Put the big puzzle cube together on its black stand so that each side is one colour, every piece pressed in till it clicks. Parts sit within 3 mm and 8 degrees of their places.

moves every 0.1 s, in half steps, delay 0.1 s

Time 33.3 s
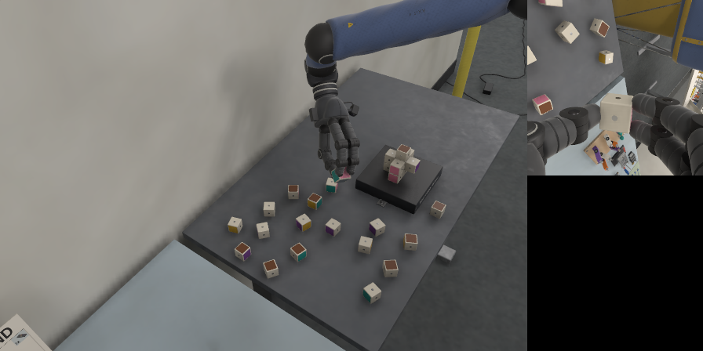C544 R531689450511564424536426443028t500475676i515526677m485526678e626596469

hold
hold
hold
hold
hold
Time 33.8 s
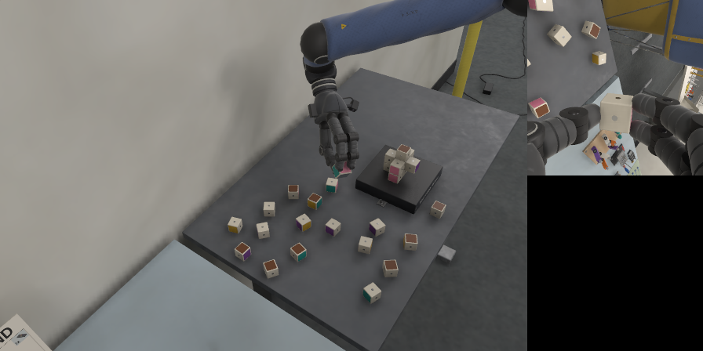C544 R531688450513562423533424444028t500475676i515526677m485526678e621592464

R500496494
R500496494
R500498494
hold
hold
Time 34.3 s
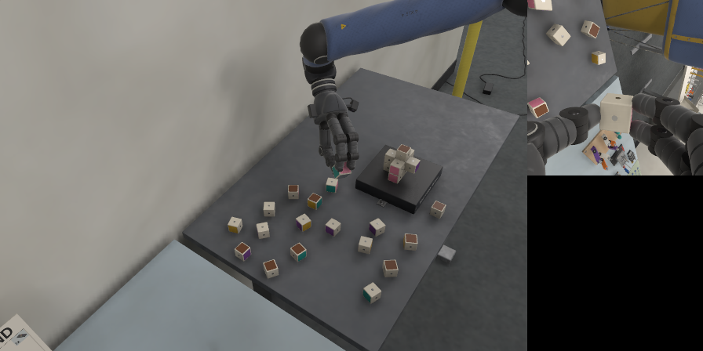C544 R531687450513562423533424444028t500475676i515526677m485526678e621592464

hold
R508500509505502497500
R516506522513506491500
R526516533524514484500
R532530541533518481500
R536540546540522479500e534498512
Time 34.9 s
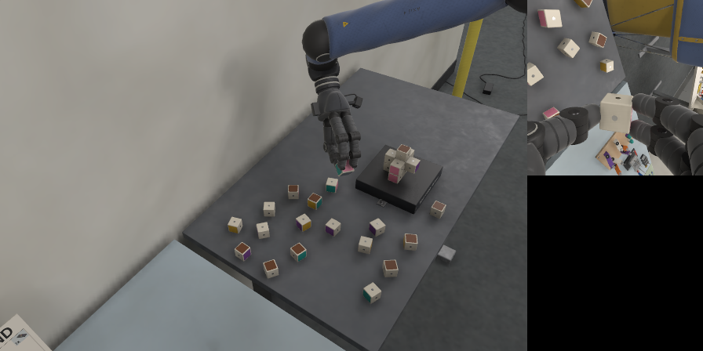C544 R534690455513568428525427436028t500475676i515526677m485526678e623590464

R535546544544526478500e537492509
R532546539546528480500e536498513
R530548538545530482500e535508517
R530550540544532484500
R530552540544532486500
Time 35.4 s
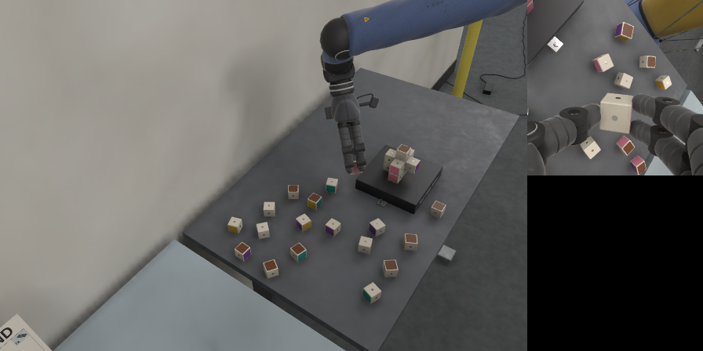C544 R544705470513590459490460409028t500475676i515526677m485526678e636591469

R532552539545532490500
R533552537546534493500
R533552537545534495500
R531554536545534497500e516526517
R531554536542534500500t500505499m500493498e514526517
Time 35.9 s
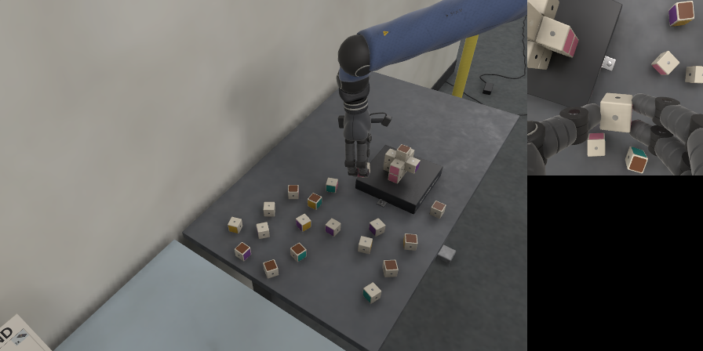C544 R552719481513599490461496408028t500475676i515526677m485526678e643593473

R531552535539530501500
R527540527529522502500
R518528518518512501500
R510514507
hold
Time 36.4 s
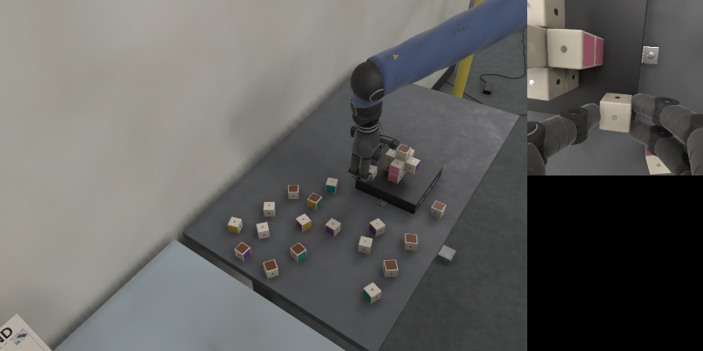C544 R559732491513598517440521423028t500475676i515525677m485525678e645599476

R501496498502500501500
R501496498
hold
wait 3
R500496500
hold
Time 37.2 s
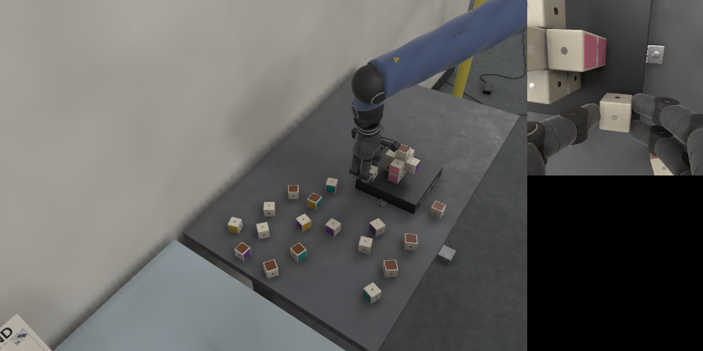C544 R560732491513598518440522423028t500475676i515525677m485525678e645599476

hold
hold
R504504499494502505500
R510512503491504510500
R510510503493502508500
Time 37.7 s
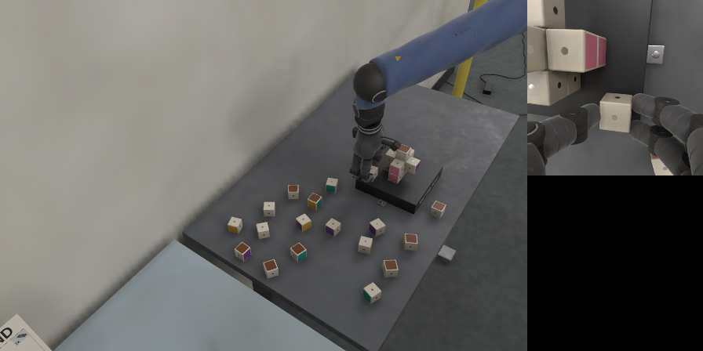C544 R561734492510599514438517424028t500475676i515525677m485525678e650601478

R502504499t500505499i500496499m500495499
R497500495t500502500i500499500m500498500
Rt500499500i500501500m500501500
Rt500498500i500503500m500502500
Rt500497500i500504500m500504500
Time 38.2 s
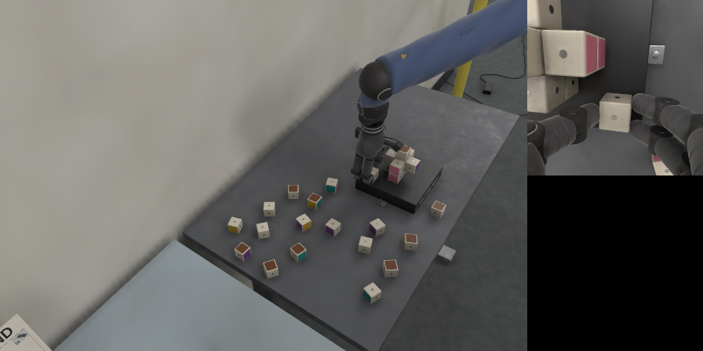C544 R561734492509599513438515423030t500473677i515526677m485526678e651602478

Rt500497500i500504500m500504500
Rt500497500i500501500
Rt500497500i500501500
R498496499
R491496503
